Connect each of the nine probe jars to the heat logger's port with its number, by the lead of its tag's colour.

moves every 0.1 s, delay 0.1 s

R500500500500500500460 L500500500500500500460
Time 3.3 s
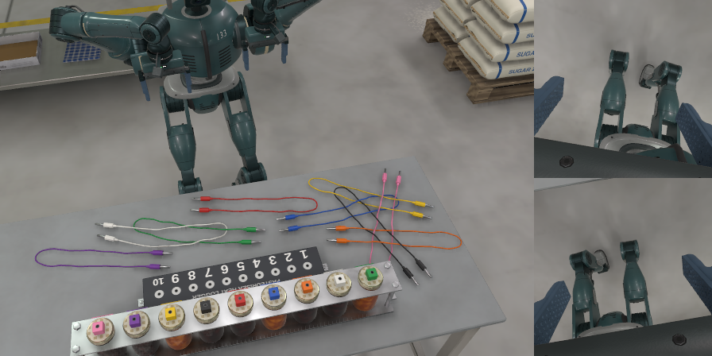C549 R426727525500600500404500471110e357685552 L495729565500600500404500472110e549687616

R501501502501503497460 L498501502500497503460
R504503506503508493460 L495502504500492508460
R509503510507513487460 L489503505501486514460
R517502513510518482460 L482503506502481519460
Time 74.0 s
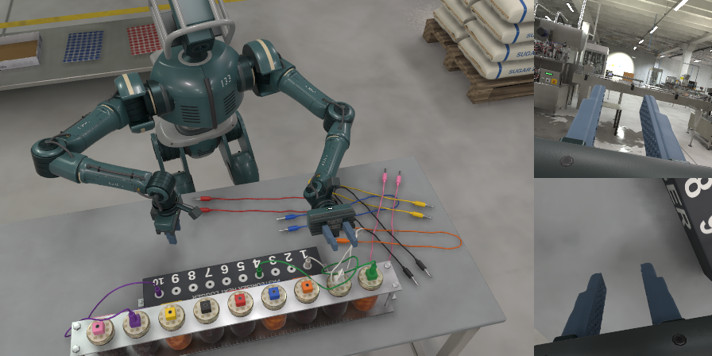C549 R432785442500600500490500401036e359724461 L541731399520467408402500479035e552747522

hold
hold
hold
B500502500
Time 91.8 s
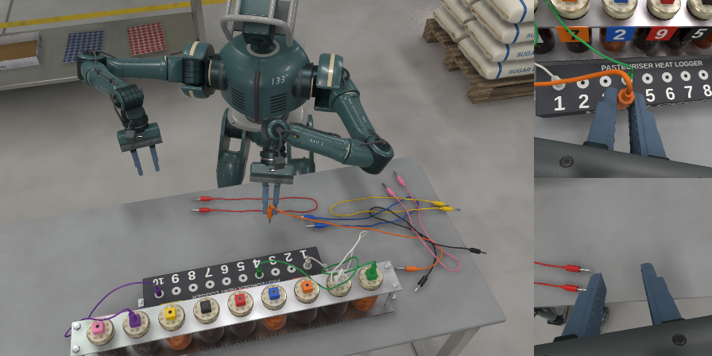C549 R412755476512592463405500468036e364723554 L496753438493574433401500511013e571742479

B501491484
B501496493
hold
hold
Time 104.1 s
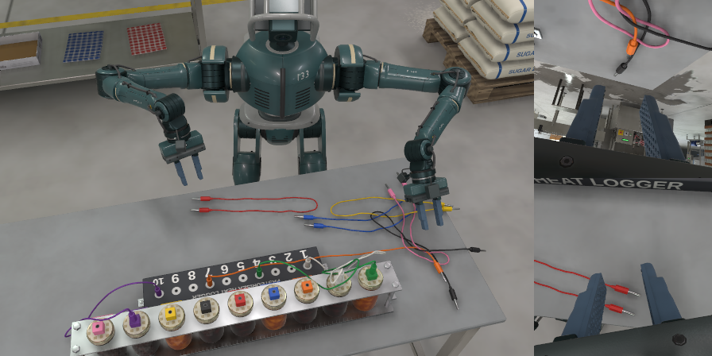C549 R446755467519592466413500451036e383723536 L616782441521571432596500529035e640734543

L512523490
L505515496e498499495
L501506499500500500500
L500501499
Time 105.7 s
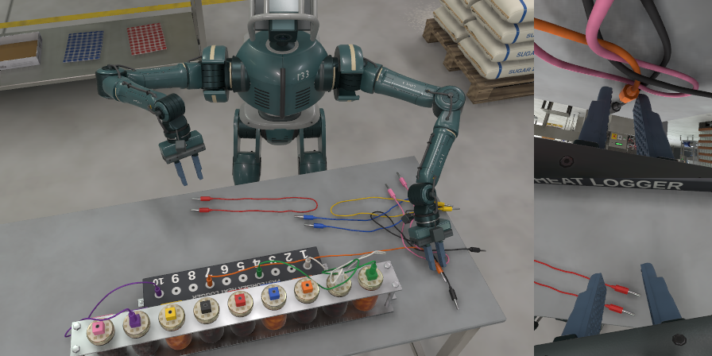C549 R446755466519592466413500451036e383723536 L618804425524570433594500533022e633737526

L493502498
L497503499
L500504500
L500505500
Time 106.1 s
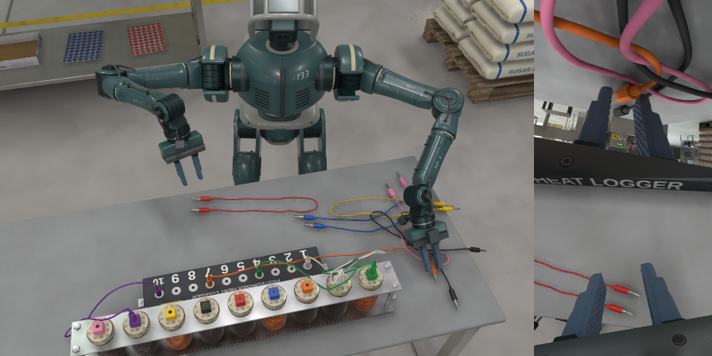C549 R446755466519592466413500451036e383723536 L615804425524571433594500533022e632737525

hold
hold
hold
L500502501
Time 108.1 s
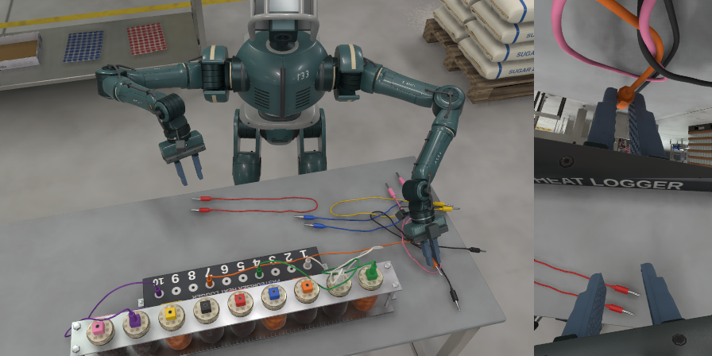C549 R446755467519592466413500451036e383723536 L614797427527574438592500540013e632735525

L479476518512476508500
L475478519512475510500
L471480518511474511500
L467479517510474511500
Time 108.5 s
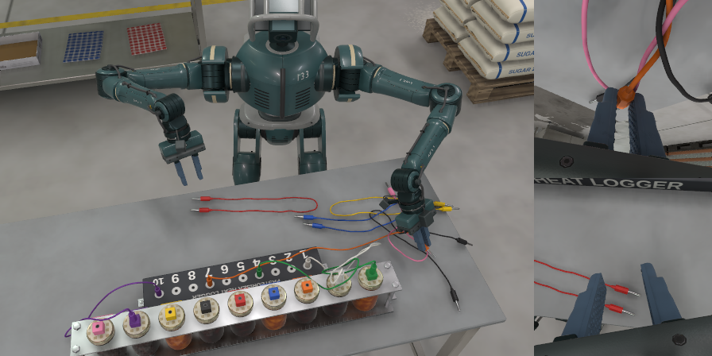C549 R446755466519592466413500451036e383723536 L606787435535586463572500569013e625727518

L463480516509474512500
L461481513507474513500e480490484
L458482510506475514500e480490485
L455482507505475515500e481494486
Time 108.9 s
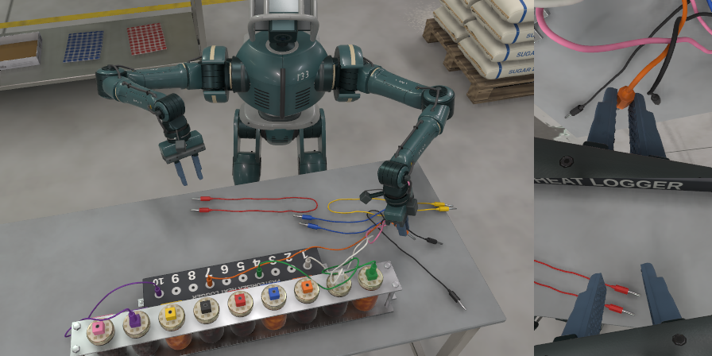C549 R446755466519592466413500451036e383723536 L590778442528595489540499592013e617723510

L454483503503475515500e482495488
L452484500501475514500
L450483496500474515500
L451484492499474515500
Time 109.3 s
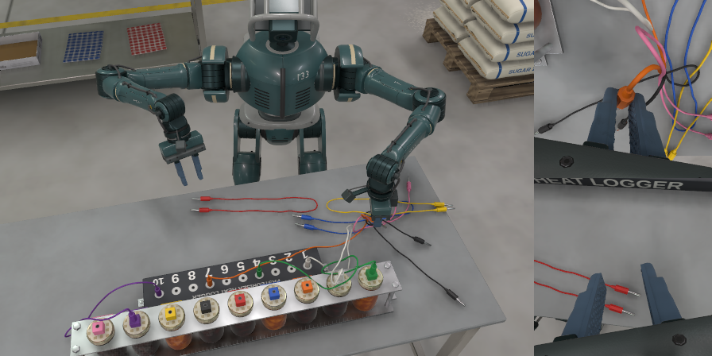C549 R446755466519592466413500451036e383723536 L569770443508600501502499600013e608720504

L452485487497474515500
L453486484495475515500e485496493
L456486481493475514500
L458485478492475513500
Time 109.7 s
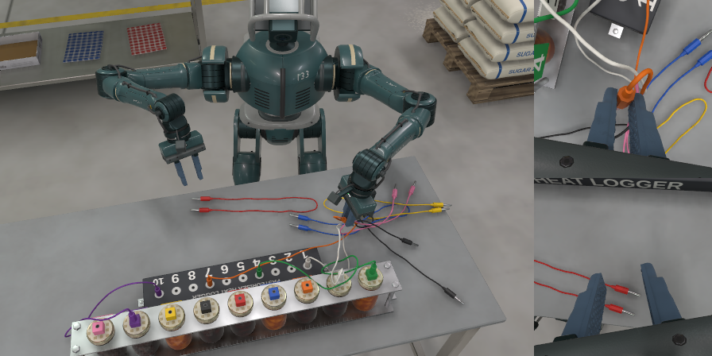C549 R446755466519592466413500451036e383723536 L547763438486599496463499593013e601719500

L461486475491475513500
L464487472490474512500
L468488471489474511500e483492495
L472488470488475510500
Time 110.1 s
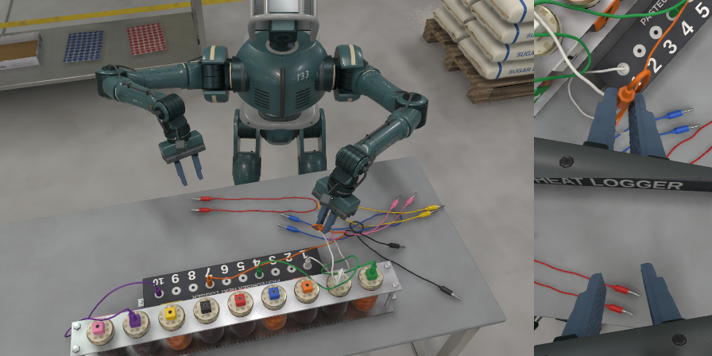C549 R446755466519592466413500451036e383723536 L530757428473593475431500572013e594718497

L477488470487475508500
L481489470487475507500
L485491471486476506500
L490494472487478504500
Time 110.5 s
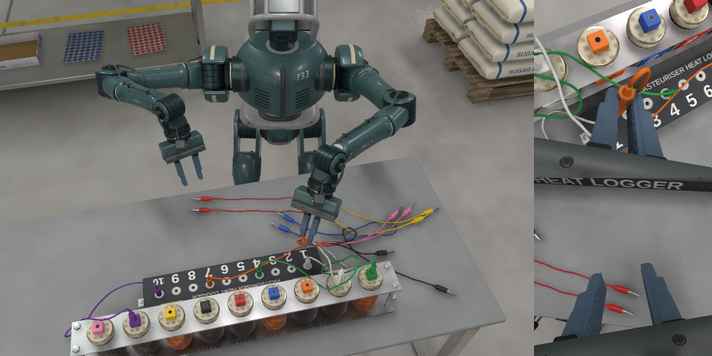C549 R446755466519592466413500451036e383723536 L519752414477582448408500540011e585715496

L497500474490483502500
L502506477493489501500e483502497
L505509484496494501500
L505507490
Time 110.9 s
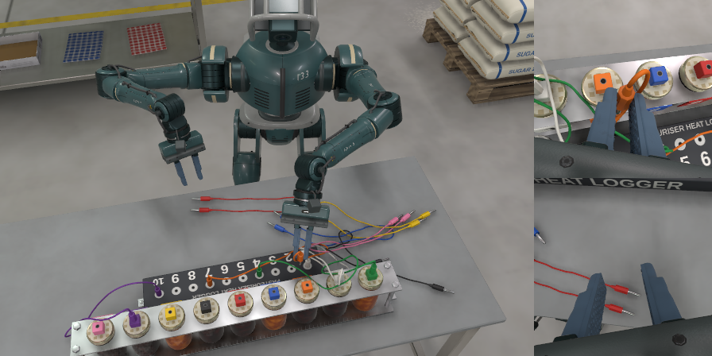C549 R446755466519592466413500451036e383723536 L517753402490572431401500514013e575715494

L503505495500500500500
hold
hold
hold
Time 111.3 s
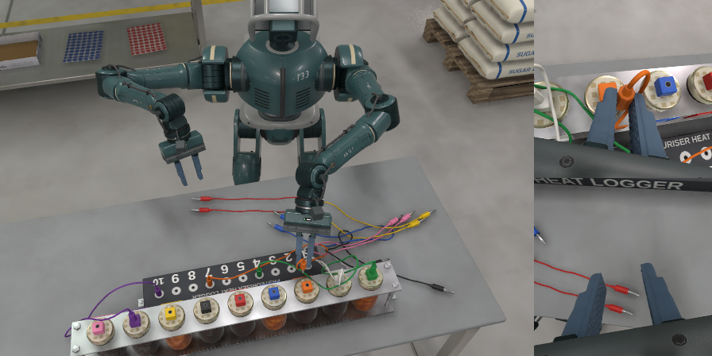C549 R446755466519592466413500451036e383723536 L518754400490571431401500513013e574716493

hold
L504500494
L508501488
L508502487
L505502490
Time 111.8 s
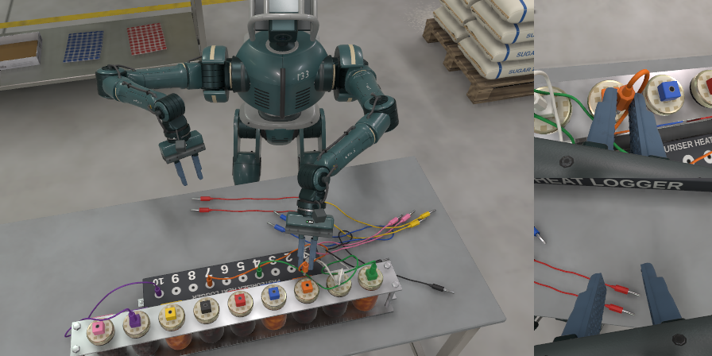C549 R446755466519592466413500451036e383723536 L520755396490572431401500514013e573718492

L503502494
L501504497
L500506498
L500507498
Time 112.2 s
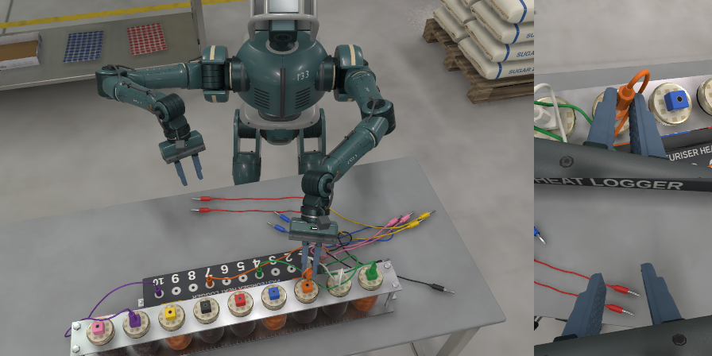C549 R446755466519592466413500451036e383723536 L521756394490571431401500514013e572719492

L500509499
L500511500
L500512500
hold
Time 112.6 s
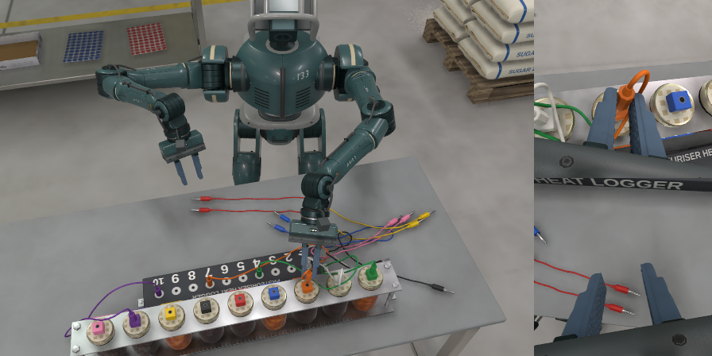C549 R446755467519592466413500451036e383723536 L521757394490570429401500513013e572720492

hold
L500503499
L500496499
L500493501
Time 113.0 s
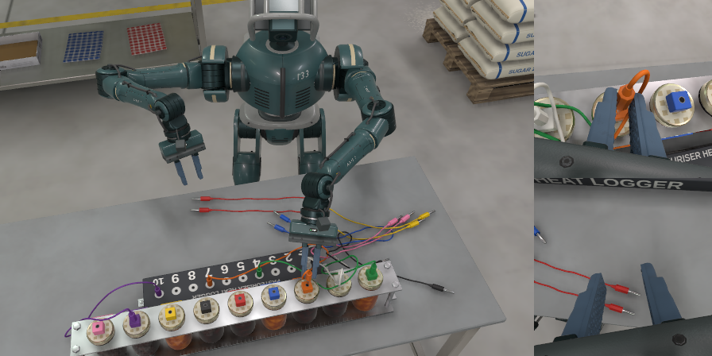C549 R446755467519592466413500451036e383723536 L521757394490571430401500514013e572720492

L499494503
L499500502
L500504500
L500505500
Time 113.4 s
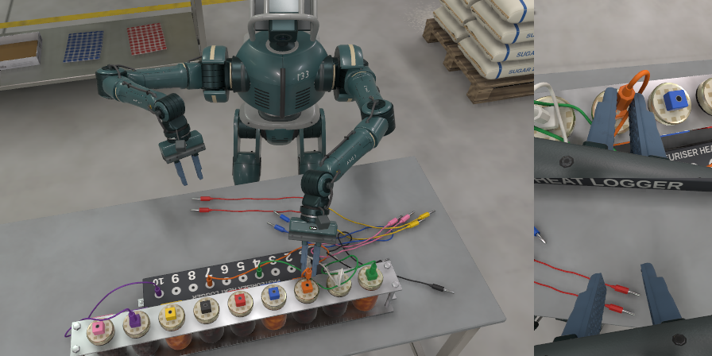C549 R446755466519592466413500451036e383723536 L521756394490571431401500514013e572720492

L500505500
L500507500
L500509500
hold
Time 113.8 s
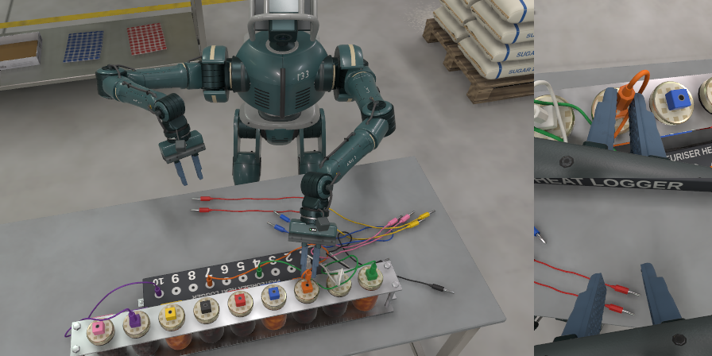C549 R446755467519592466413500451036e383723536 L521757394490571430401500513013e573721492

L500510500e498500499
hold
hold
L500502499
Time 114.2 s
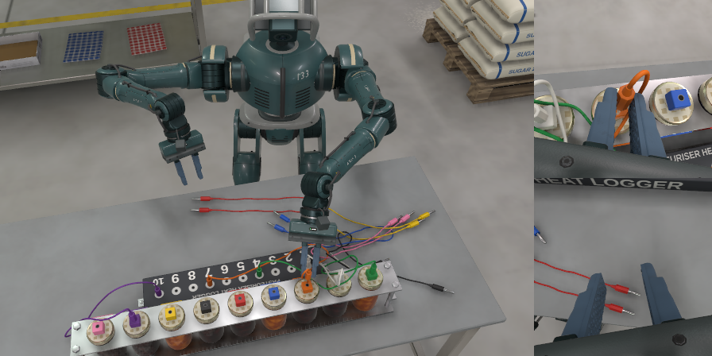C549 R446755467519592466413500451036e383723536 L521757394490570429401500513013e573720492

L500495499
L500493497
L499495496
L500501497
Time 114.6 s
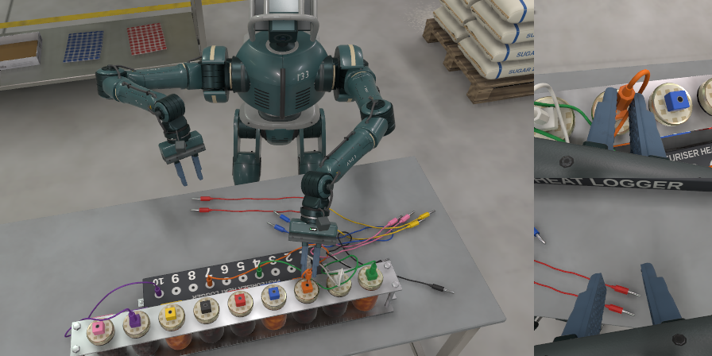C549 R446755466519592466413500451036e383723536 L521756394490571431401500513013e571720492

L500504498
L501505500
L500505500
L500507500
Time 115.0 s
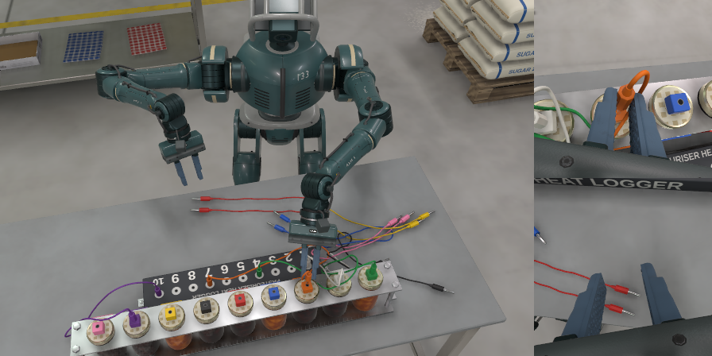C549 R446755466519592466413500451036e383723536 L521757393490571431401500514013e571721492

L500508500
L500508501
hold
hold
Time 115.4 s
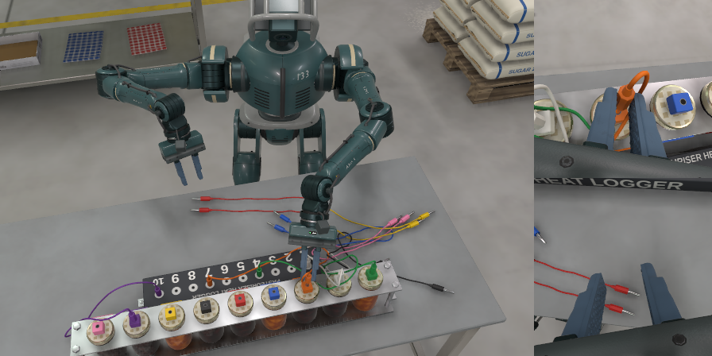C549 R446755466519592466413500451036e383723536 L521759393490571430401500514014e571722491

hold
L500509500502500499500
L500516500504500499500
L501523500
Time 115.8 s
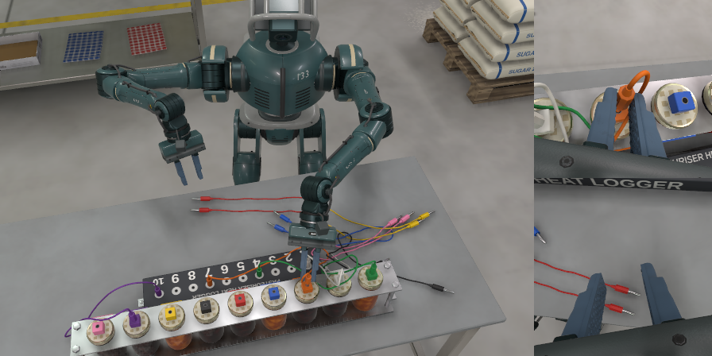C549 R446754467519592466413500451036e383723536 L521759393491571430401500513013e571722491

L501529500
L501534499505500499500
L501526498
L501520498
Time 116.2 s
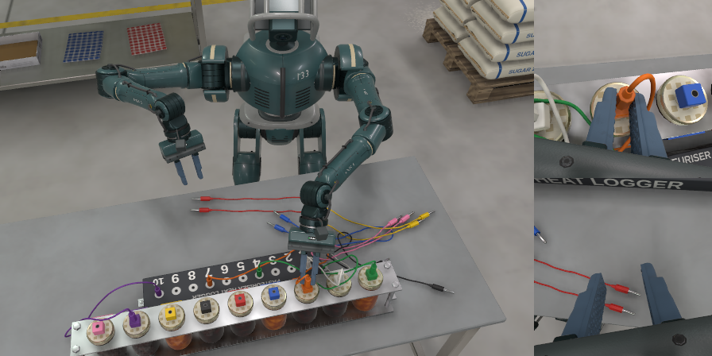C549 R446755467519592466413500451036e383723536 L521765393490572431401500514014e571725491

hold
hold
L501511498503500500500
L501505498501500500500e498498499
L500500498e498496501
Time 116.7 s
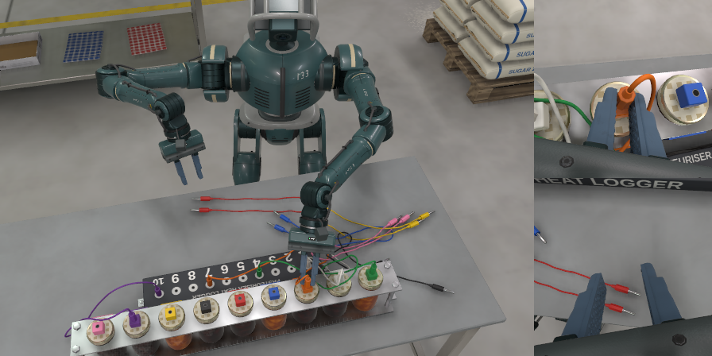C549 R446755467519592466413500451036e383723536 L521765393490572431401500514013e572725491

L500497498500500500500e498497500
hold
L501496498
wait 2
L500498498499500500522
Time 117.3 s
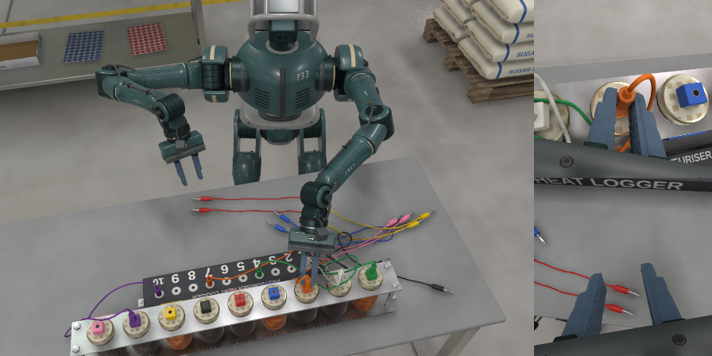C549 R446755466519592466413500451036e383723536 L521765393490572431401500514013e572723491

L500499498
hold
R500500500501501500500 L500500500
R502500499502504500500 L501493504
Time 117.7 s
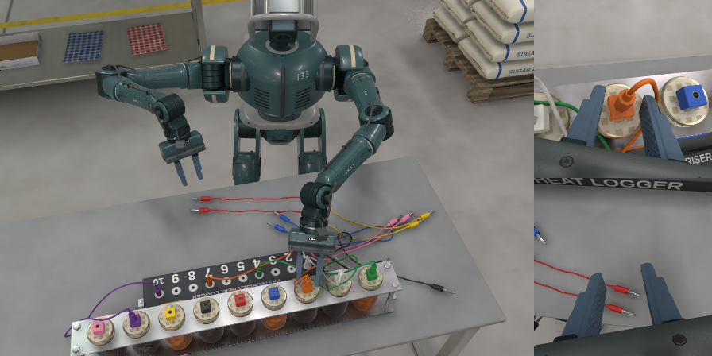C549 R446755466518592466412500452036e383723536 L521765393490571431401500514035e572723491

R505501496504508501500 L501485508
R509501494507515503500 L502475515
R512501493510521504500 L504468521501501500500
R514501492512524503500 L505463529505505499500
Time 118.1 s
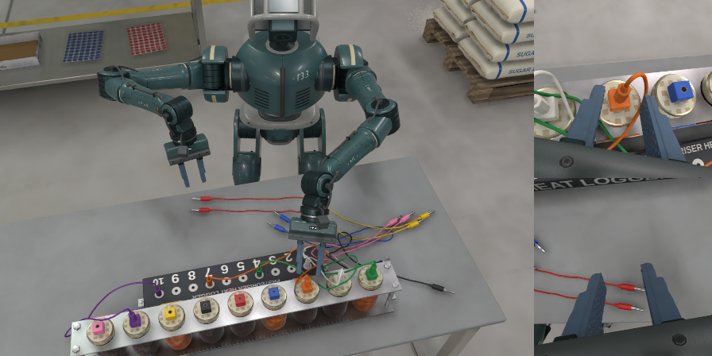C549 R450755464508596473404500472036e389718527 L522754399490572431401500515035e578717493

R515501491513526502500 L505462535508509498500e521475513
R516501491514526501500 L507463542512513497500
R517500492514526499500e529487476 L511465547516518495500
R518500492513526498500 L516468549518521494500
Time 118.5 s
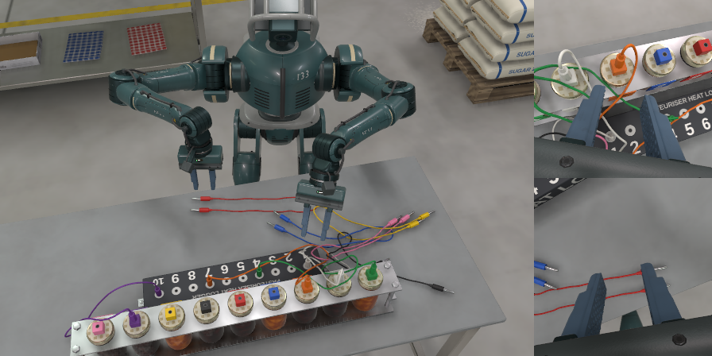C549 R457755460500600493401501512036e401711515 L525738417482583447406501534035e587707499

R518500492512525497500 L520472548518522492500
R518500491512525496500 L525477546518523490500
R519500491512526494500 L531483542518523488500e505488508
R520500491511526493500 L537490536517523486500
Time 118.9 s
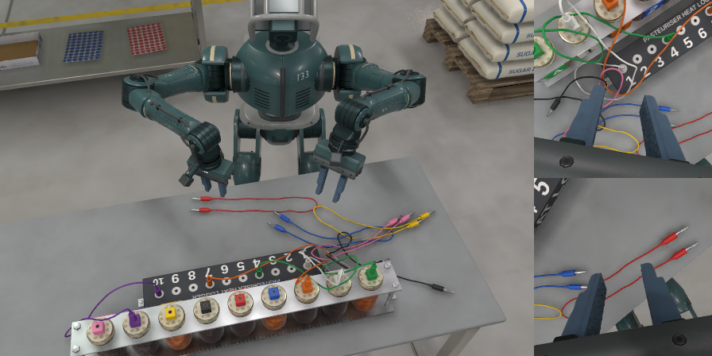C549 R464755457505599509411500545036e410710508 L535728435481594473420501560035e591704502

R520500490511526492500 L542495531515523485500
R521500489510526491500 L547502524514523484500
R521499489508526490500e507504494 L550508517513523483500e506493507
R521499488507526489500e502504497 L554515509511524482500e507488511
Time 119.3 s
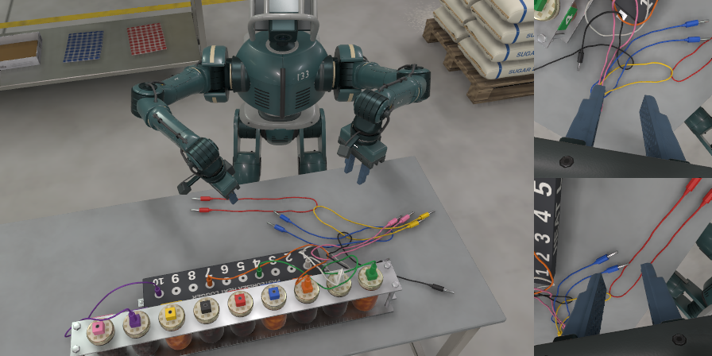C549 R475755452526594520440500580036e417713502 L557728448503600500450501586035e595700506

R521498488506525488500e499506498 L555519502509523482500e507489511
R522498487505526487500 L557526494507522481500e506493508
R521498486504526487500 L556529488505521481500e508501504
R521498486503526487500 L553531483503520482500e510509500
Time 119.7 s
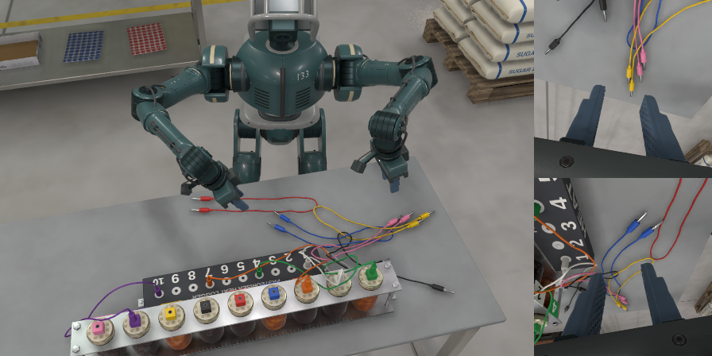C549 R483754447547587514471500596036e416715502 L579737447528596505478501598035e597697509

R520498485502526487500 L549534479502518484500e512515497
R519498485500525487500 L546536475500517485500e512520494
R517498486499522488500 L543537473499516485500e510520494
R513498489499517491500 L541538470498516486500e509523493
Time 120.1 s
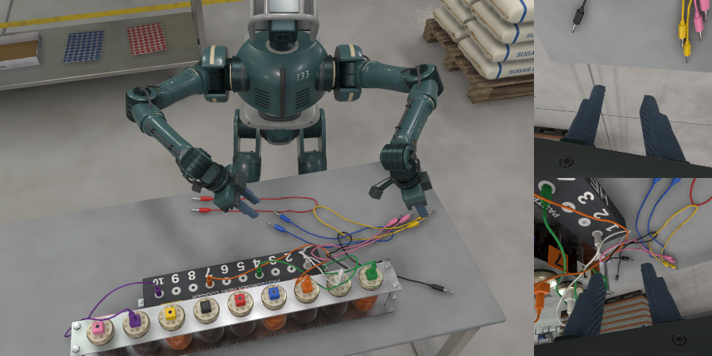C549 R492754441565576494510500600036e411718504 L600752437550586497505500600035e602703508

R508499493499511494500 L538539469498515487500e509529491
R504500496499505497500 L534538469497513489500e509534491
R501500499 L529535471496512490500
R500500500500500500500 L522527478497509492500
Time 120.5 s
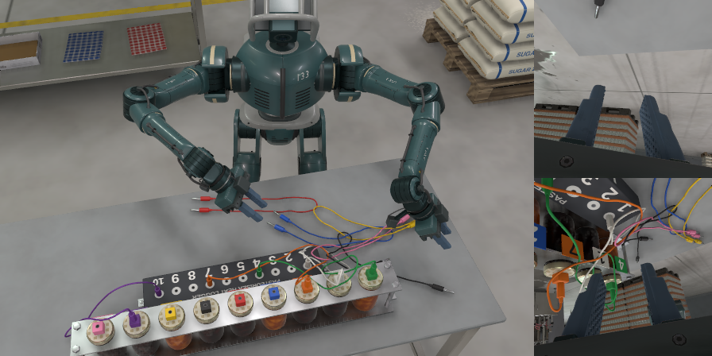C549 R495753438569571483524500597036e409718505 L617769424563575482527500596035e606716505

L514517485498506495500
L506508492498503498500
L501503497
hold
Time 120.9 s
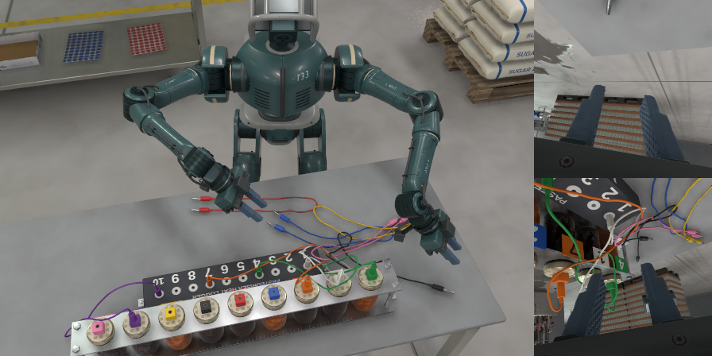C549 R495753438569571483524500597036e409718505 L622775419567570476534500594035e606722503

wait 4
L499500500
hold
hold
hold
